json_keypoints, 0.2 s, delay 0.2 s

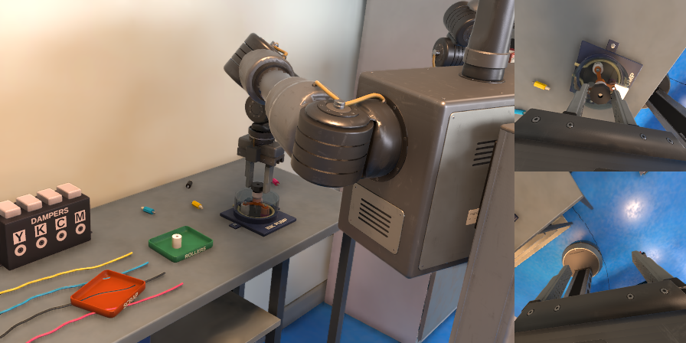R 426 -352 249, 0 0 -100, 0 -100 0, 110. L 626 30 91, 0 0 -100, -90 -44 0, 42. Base. Camera -562 768 700, 79 -49 -38, -50 -86 8
{"right": {"points": [426.4, -352.3, 368.7, 426.5, -287.3, 248.7, 426.5, -417.3, 248.7]}, "left": {"points": [626.3, 29.9, 211.4, 598.4, 16.2, 91.4, 654.1, 43.8, 91.4]}, "base": [0.0, 0.0, 0.000]}

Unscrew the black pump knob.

{"right": {"points": [426.3, -352.2, 368.7, 426.3, -287.2, 248.7, 426.3, -417.2, 248.7]}, "left": {"points": [626.5, 29.9, 211.8, 598.9, 44.8, 91.9, 653.9, 15.7, 91.7]}}
